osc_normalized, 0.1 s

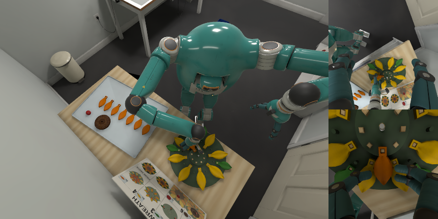R 438 -63 813, -1 -1 -100, 58 -81 0, 45, tips 0 -32 129, 12 30 131, -12 31 131. L 359 223 1059, 0 1 -100, 93 36 0, 126, tips 0 75 145, 12 -74 147, -12 -74 147. Base. Camera 651 -150 1711, -42 -10 -90, -13 99 -5

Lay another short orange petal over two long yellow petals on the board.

[-0.017, -0.064, 0.063, 0.002, -0.005, -0.041, 0.27, 0.000, 0.000, 0.000, 0.000, 0.000, 0.000, 0.000, 0.000, 0.000, 0.000, 0.000, 0.000, 0.000, 0.000, 0.000, -1.00, 0.000, 0.000, 0.000, 0.000, 0.000, 0.000, 0.000, 0.000, 0.000, 0.000, 0.000, 0.000]
